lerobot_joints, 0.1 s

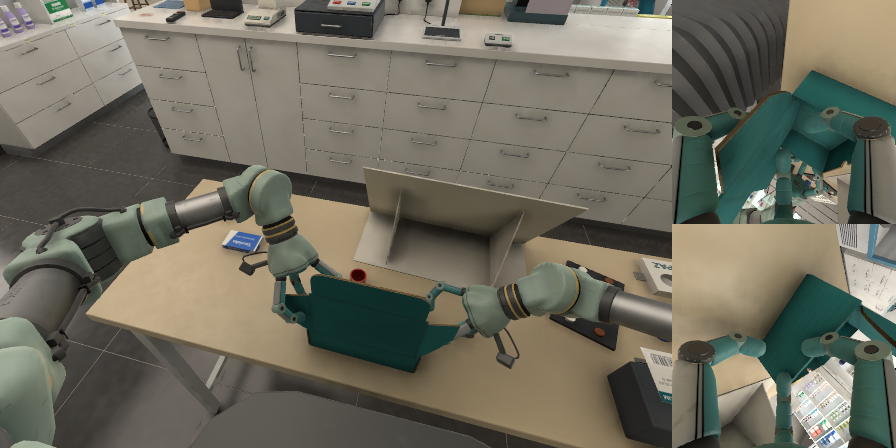R joints 69 43 -103 91 -68 43 94, 463 -95 50, -6 72 -69, -5 69 72, 44, tips 0 -30 132, 26 15 133, -26 15 133. L joints 59 41 -70 96 -108 104 59, 399 134 119, -42 -45 -79, 60 52 -61, 45, tips 0 30 132, 27 -15 132, -26 -15 133. Torso joints 482. Base. Camera 105 19 669, 68 16 -72, 23 -97 0
{"right_j1.pos": 68.9, "right_j2.pos": 43.3, "right_j3.pos": -102.9, "right_j4.pos": 91.3, "right_j5.pos": -68.0, "right_j6.pos": 42.9, "right_j7.pos": 94.1, "right_grip.pos": 31, "right_thumb_x.pos": 0.0, "right_thumb_y.pos": -30.3, "right_thumb_z.pos": 132.2, "right_index_x.pos": 25.6, "right_index_y.pos": 14.7, "right_index_z.pos": 132.8, "right_middle_x.pos": -26.1, "right_middle_y.pos": 14.9, "right_middle_z.pos": 132.8, "left_j1.pos": 59.3, "left_j2.pos": 41.4, "left_j3.pos": -70.4, "left_j4.pos": 96.4, "left_j5.pos": -107.6, "left_j6.pos": 103.8, "left_j7.pos": 59.1, "left_grip.pos": 31, "left_thumb_x.pos": 0.0, "left_thumb_y.pos": 30.3, "left_thumb_z.pos": 132.3, "left_index_x.pos": 26.7, "left_index_y.pos": -15.1, "left_index_z.pos": 132.4, "left_middle_x.pos": -25.8, "left_middle_y.pos": -15.4, "left_middle_z.pos": 132.6, "t1.pos": 482.0, "forward.pos": 0.0, "left.pos": 0.0, "turn_left.pos": 0.0}

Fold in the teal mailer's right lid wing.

{"right_j1.pos": 68.9, "right_j2.pos": 43.4, "right_j3.pos": -102.9, "right_j4.pos": 91.4, "right_j5.pos": -68.1, "right_j6.pos": 42.8, "right_j7.pos": 94.2, "right_grip.pos": 31, "right_thumb_x.pos": 0.0, "right_thumb_y.pos": -29.8, "right_thumb_z.pos": 132.8, "right_index_x.pos": 25.9, "right_index_y.pos": 14.8, "right_index_z.pos": 132.9, "right_middle_x.pos": -25.7, "right_middle_y.pos": 15.4, "right_middle_z.pos": 133.0, "left_j1.pos": 60.0, "left_j2.pos": 40.4, "left_j3.pos": -70.8, "left_j4.pos": 94.5, "left_j5.pos": -107.0, "left_j6.pos": 103.8, "left_j7.pos": 55.0, "left_grip.pos": 32, "left_thumb_x.pos": 0.0, "left_thumb_y.pos": 30.3, "left_thumb_z.pos": 132.3, "left_index_x.pos": 27.1, "left_index_y.pos": -15.0, "left_index_z.pos": 132.4, "left_middle_x.pos": -25.8, "left_middle_y.pos": -15.3, "left_middle_z.pos": 132.7, "t1.pos": 482.0, "forward.pos": 0.0, "left.pos": 0.1, "turn_left.pos": 0.0}
